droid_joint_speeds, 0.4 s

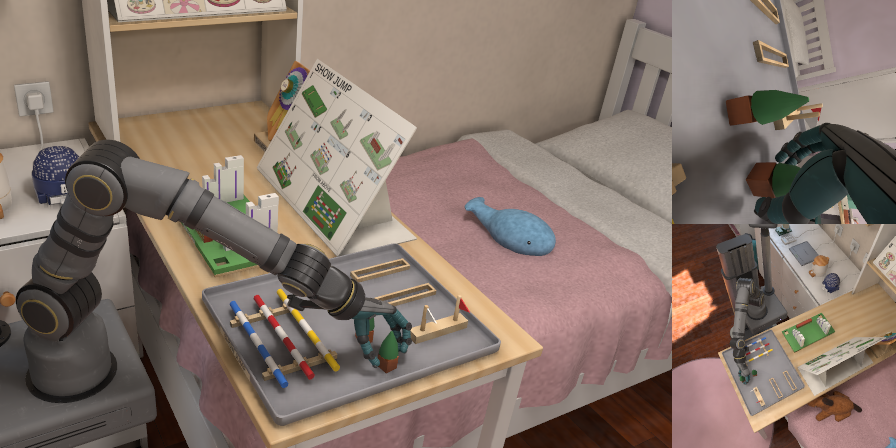R joints 46 17 8 101 38 19 -89, 495 -303 34, 15 -46 -88, 98 17 8, 41, tips 13 13 104, 20 66 105, 5 66 105. Torso joints 347. Base. Camera -56 -993 796, 46 73 -52, 87 -49 7

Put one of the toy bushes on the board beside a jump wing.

[0.07, 0.01, 0.07, 0.00, 0.05, 0.01, -0.07, 0.49, 0.000, 0.000, 0.000, 0.000, 0.000, 0.000, 0.000, 0.000, 0.000, 0.000, 0.000, 0.000, 0.000]
